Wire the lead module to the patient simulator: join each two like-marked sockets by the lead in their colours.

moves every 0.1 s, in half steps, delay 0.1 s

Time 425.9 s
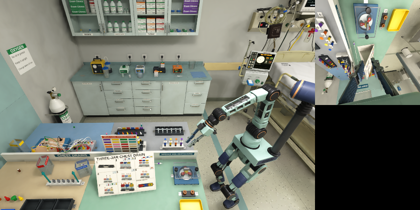C536 R552712430438577483525500403028e678630463

B532511458
B529510462
B526509466
B523508470
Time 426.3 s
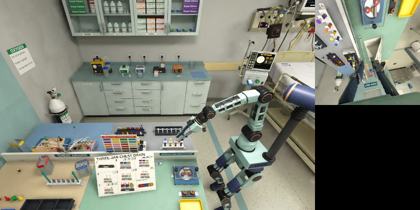C536 R536712441436577491513500401028e665630457

B520507474
B517507477
B514506481
B511504485
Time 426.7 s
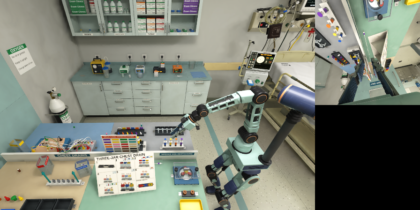C536 R526712449436577497505500400028e655630455

B508503489
B505502493
hold
hold
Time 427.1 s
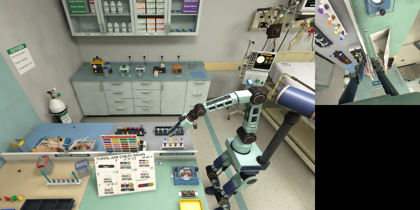C536 R524712452436577498502500400028e652630454

hold
R498506499501500498500
R497514498500500496495
R490530496499500490500
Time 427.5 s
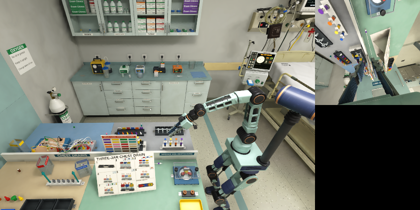C536 R524712451437577499502500400028e652630454

R484544492500500486500
R474562488502500478500
R469576485501500472500
R464586482501500468500
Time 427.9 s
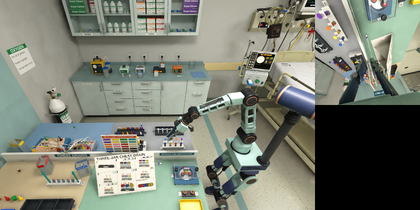C536 R520723449448585499502501400023e641633453

R461592483503500466500
R460594482503500466500
R461592483503500466500
R463592484501500468500
